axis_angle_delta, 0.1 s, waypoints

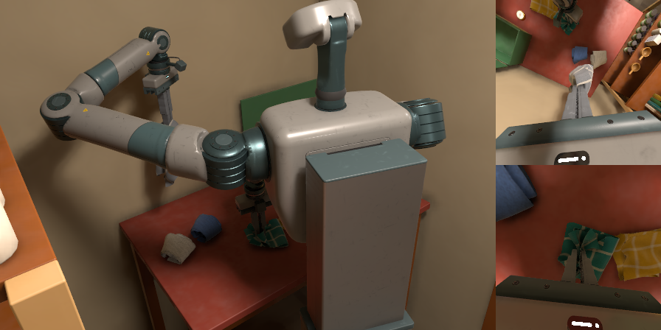R 382 108 23, 1 -4 -100, 15 -99 4, 9. L 532 346 422, 3 1 -100, -82 57 -2, 2. Base. Camera -766 358 980, 85 -17 -50, -24 -97 -7

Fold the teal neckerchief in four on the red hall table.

right position: 0.0 0.5 0.0; rotation: -0.52 -0.11 -0.85 0.8; gripper: 3.1
left position: 0.0 0.0 0.0; rotation: -0.29 -0.44 -0.85 0.7; gripper: 0.6
base: 0.0 0.0 0.0
